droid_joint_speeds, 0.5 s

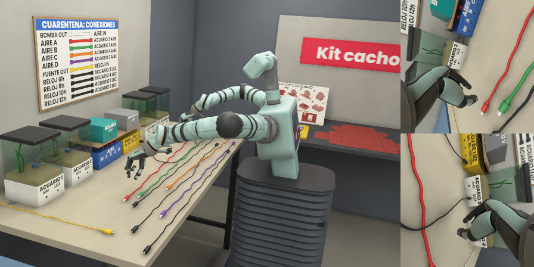R joints 87 71 -74 114 68 -80 61, 593 -229 896, 22 -40 -89, 89 46 1, 8, tips 12 25 104, 13 54 105, 5 36 63. L joints 98 107 -101 109 73 -48 43, 523 505 896, 4 38 -92, -99 11 0, 8, tips 13 -25 104, 13 -55 106, 5 -37 63. Torso joints 163. Base. Camera -112 1672 1501, 29 -91 -30, -94 -32 7

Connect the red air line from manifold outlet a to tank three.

[-0.09, 0.22, 0.00, 0.12, 0.10, -0.22, 0.52, 0.90, 0.000, 0.000, 0.000, 0.000, 0.000, 0.000, 0.000, 0.000, 0.000, -0.07, 0.00, -0.02, -0.09, -0.04, 0.04, 0.08, 0.90, 0.000, 0.000, 0.000, 0.000, 0.000, 0.000, 0.000, 0.000, 0.000, 0.000, 0.000, 0.000, 0.000]
